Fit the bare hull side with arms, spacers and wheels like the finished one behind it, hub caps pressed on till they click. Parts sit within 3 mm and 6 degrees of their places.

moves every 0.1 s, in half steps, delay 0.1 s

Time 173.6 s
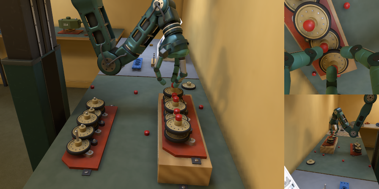C527 R530573431499600500441500581032t500475653i521512653m479512653e475563450

R561502593501474498500
R559500594501476498500
R556500596502476501500
R554500597503478499500
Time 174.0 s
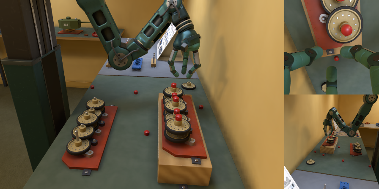C527 R543574452499600499426500568032t500475653i521512653m479512653e483560457

R549502599501480498500
R544508600501480498500
R542518599503482499500
R537536595503484499500
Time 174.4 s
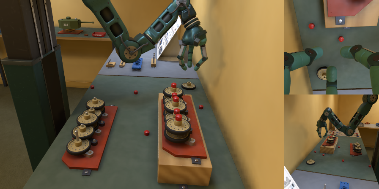C527 R553576474499600500417500556032t500475653i521512653m479512653e489556466

R533552589501484498500
R529564583501486498500
R525568582503488499500
R523570581503490499500
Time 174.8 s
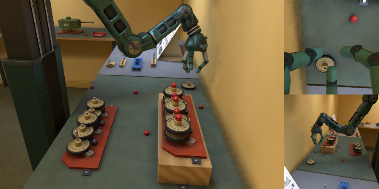C527 R560589493499600500412499547032t500475653i521512653m479512653e490554474

R521570580500490500500
R521568580501490498500
R518566577501490498500
R513550558501492498500
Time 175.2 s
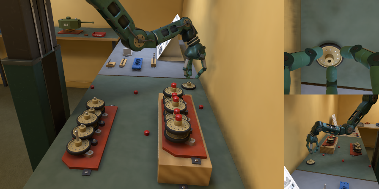C527 R564604511499600499408499539032t500475653i521512653m479512653e494548482

R508530535
R503514516
R500504504
hold
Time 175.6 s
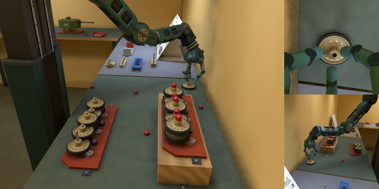C527 R565608516500600499407500538032t500475653i521512653m479512653e495546485

hold
hold
R497502501
R495506502
R492514504
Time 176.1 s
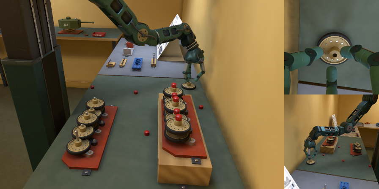C527 R565608516500600500408500538032t500475653i521512653m479512653e495546485

R492520504
R497524503
R499524502t500503500i497498500m503498500
R499518502t500505500i495497500m505497500
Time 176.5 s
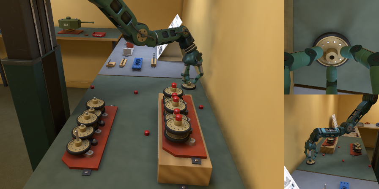C527 R564613517500600499408500538032t500476653i521512653m479512653e495546486

R500510500t500505500i495497500
Rt500505500i495497500m505497500
Rt500505500i495497500m505497500
Rt500505500i495497500m500500499
